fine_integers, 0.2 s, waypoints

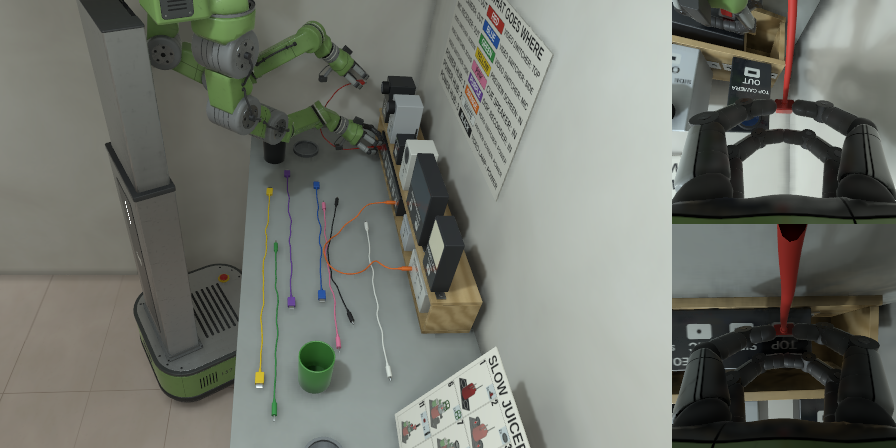R 673 -92 53, 81 -39 -44, 43 90 0, 15, tips 18 -15 130, 18 16 130, -18 5 130, -18 -5 129. L 647 26 247, 75 -13 -64, 17 99 0, 14, tips 18 15 131, 18 -15 131, -18 -5 130, -18 5 130. Base. Camera -350 -1257 1070, 44 59 -68, 84 -53 9
67312,-9152,5258,4514,19903,-2823,1462,1764,-1480,12958,1842,1581,12959,-1842,458,12975,-1842,-545,12943,64716,2561,24703,1967,22619,-896,1438,1839,1499,13053,1842,-1539,13070,-1842,-538,13018,-1842,501,12980,0,0,0

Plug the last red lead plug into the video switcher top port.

67585,-9238,5391,4501,19798,-2800,0,1764,-980,12758,1842,781,12659,-1842,-342,12575,-1842,155,12543,64853,2513,24625,1972,22633,-885,0,1915,659,12657,1442,-147,12284,-1842,589,12290,-1842,-608,12258,-13,3,1
